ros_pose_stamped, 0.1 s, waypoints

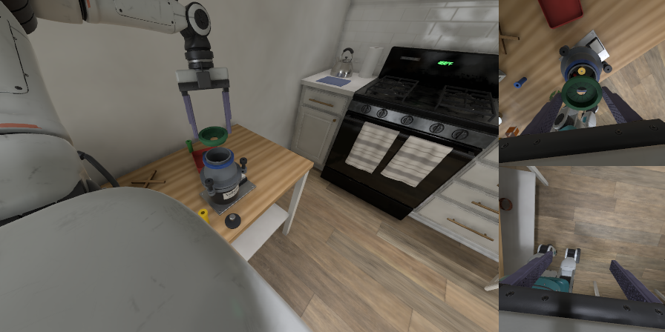R 312 -203 355, 0 0 -100, 0 -100 0, 128. L 369 456 303, -12 -21 -97, 87 -50 0, 89. Base. Head 45 42. Camera 129 59 565, 53 52 -67, 71 -71 0
right_pose: {position: {x: 0.3122, y: -0.2030, z: 0.3553}, orientation: {x: -1.000, y: 0.000, z: 0.000, w: 0.000}}
right_gripper: {position: 0.1280}
left_pose: {position: {x: 0.3694, y: 0.4561, z: 0.3031}, orientation: {x: 0.859, y: 0.497, z: -0.105, w: 0.062}}
left_gripper: {position: 0.0886}
base: {forward: 0.0000, left: 0.0000, turn_left: 0.000}
head: {pan: 0.783, tilt: 0.732}

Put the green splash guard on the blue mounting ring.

right_pose: {position: {x: 0.3118, y: -0.2033, z: 0.3553}, orientation: {x: -1.000, y: 0.000, z: 0.000, w: 0.000}}
left_pose: {position: {x: 0.3721, y: 0.4534, z: 0.2565}, orientation: {x: 0.862, y: 0.495, z: -0.095, w: 0.057}}
left_gripper: {position: 0.0788}
base: {forward: 0.0011, left: 0.0000, turn_left: 0.000}
